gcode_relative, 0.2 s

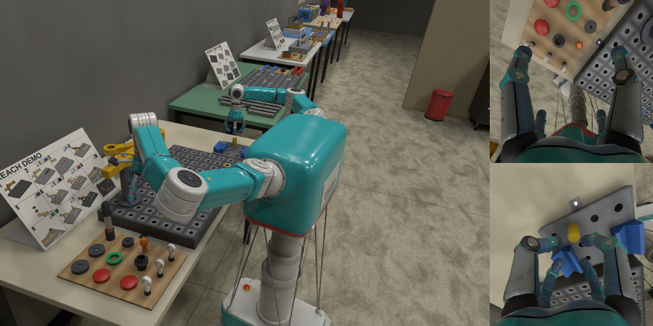R 511 -426 70, 1 1 -100, -50 86 1, 39, tips 0 -26 123, 27 0 123, 0 27 123, -26 0 123. L 332 419 241, 1 0 -100, 100 0 1, 126, tips 0 73 123, 73 0 123, 0 -73 123, -73 0 123. Base. Camera -312 1070 868, 39 -77 -50, -87 -48 7

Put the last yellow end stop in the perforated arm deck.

T1 G91 G1 X-0.6 Y-0.7 Z-4.9 A0.0 B0.0 C0.0 S39.5
